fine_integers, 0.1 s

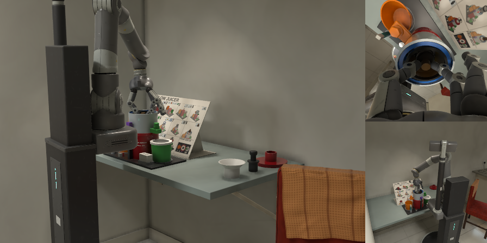R 351 216 963, -1 -12 -99, 80 -60 7, 23, tips 0 -25 175, 30 94 176, 0 21 178, -30 95 176. Base. Camera -757 -1759 1317, 55 82 -17, 83 -56 -1
35100,21625,96251,27201,13451,-954,2317,0,-2511,17527,3034,9422,17633,0,2137,17777,-3034,9467,17619,0,0,0

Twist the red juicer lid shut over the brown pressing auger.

35229,21379,98038,27139,13568,-948,2311,0,-2505,17516,3034,9496,17641,0,2062,17758,-3034,9539,17629,2,0,4
